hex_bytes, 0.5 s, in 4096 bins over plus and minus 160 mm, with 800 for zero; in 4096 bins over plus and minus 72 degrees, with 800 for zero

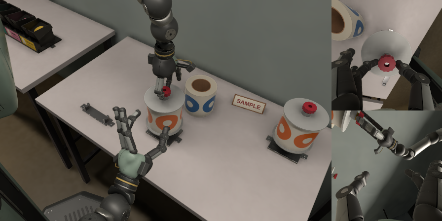R -38 572 461, 37 -42 83, -73 -68 -2, 84, tips 0 -51 145, 23 99 133, 0 50 147, -23 102 129. L -2 647 670, 1 100 -1, -37 -1 -93, 37, tips 0 28 145, 23 -78 145, 0 -26 147, -23 -78 145. Base. Camera 1682, 0 75 66, 100 0 0

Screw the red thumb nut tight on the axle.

80080080080080080054E8008008008008008008008008008008008007F17FF8077FB7FE30198B80086580280074A79C80078F801800745797800800800
